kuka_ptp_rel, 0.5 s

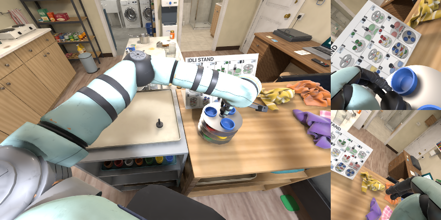R joints 15 138 13 93 156 -85 41, 393 -367 529, 0 0 -100, 100 0 0, 81, tips 13 -10 103, 18 89 104, 3 89 105. L joints 97 21 -84 84 87 -96 123, 517 -69 181, -1 -1 -100, -100 -10 1, 42, tips 13 -12 105, 20 -66 105, 5 -66 105. Torso joints 311. Base. Head 22 45. Camera 100 29 578, 61 26 -74, 37 -93 -2

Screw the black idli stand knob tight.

R: PTP_REL {A1 -0.02, A2 0.14, A3 0.07, A4 0.11, A5 0.02, A6 0.07, A7 0.11}
L: PTP_REL {A1 2.27, A2 -3.83, A3 -2.10, A4 -5.24, A5 6.96, A6 -6.61, A7 12.19}
L: GRIP(29.4)
L: SET_thumb({thumb_x 0.5, thumb_y -5.3, thumb_z 0.1})
L: SET_index({index_x 0.0, index_y 5.5, index_z 0.1})
L: SET_middle({middle_x 0.0, middle_y 6.0, middle_z 0.0})
